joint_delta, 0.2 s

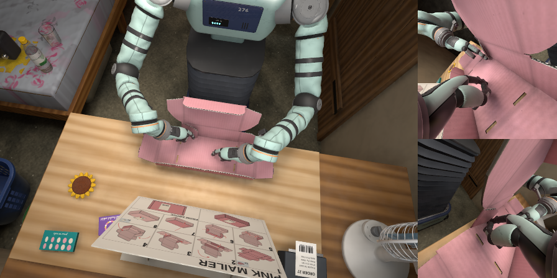R joints 49 30 -19 95 114 -122 -15, 495 -118 778, 2 -6 -100, -21 98 -6, 0, tips 28 66 79, 23 92 102, 4 34 54. L joints 55 25 -24 86 101 -107 -13, 536 63 770, 0 4 -100, 1 100 4, 0, tips 27 -66 79, 24 -93 102, 4 -33 53. Torso joints 156. Base. Camera 820 -4 1600, -39 -1 -92, -14 99 5

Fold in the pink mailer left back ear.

R505500495497509495495500t500501500i502501499m500500500 L502498490496487496503500t501500501i501501500m500500500 B500500500
